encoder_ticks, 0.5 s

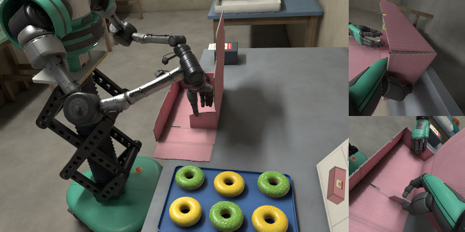R joints 35 27 -23 89 63 -94 -62, 486 -161 877, 1 -11 -99, 4 99 -11, 30, tips 14 39 123, 21 57 122, 4 110 126, -12 109 120, -28 80 109. L joints 6 35 -23 110 51 -48 -78, 474 130 822, 63 4 -77, -3 100 2, 6, tips 15 -38 123, 21 -58 124, 4 -59 124, -13 -60 121, -27 -59 109. Torso joints 294. Base. Camera 625 -989 1442, -21 80 -56, 98 19 -10
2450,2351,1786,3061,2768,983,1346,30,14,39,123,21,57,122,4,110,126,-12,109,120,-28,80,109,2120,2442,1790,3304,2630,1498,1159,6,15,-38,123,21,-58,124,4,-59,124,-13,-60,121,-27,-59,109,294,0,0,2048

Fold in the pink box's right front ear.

2336,2404,1859,3276,2728,985,1601,54,15,18,124,21,75,125,4,100,126,-12,99,121,-28,79,109,2111,2441,1786,3288,2633,1527,1130,0,16,-46,120,21,-54,123,4,-59,124,-13,-60,121,-27,-59,109,294,0,0,2048
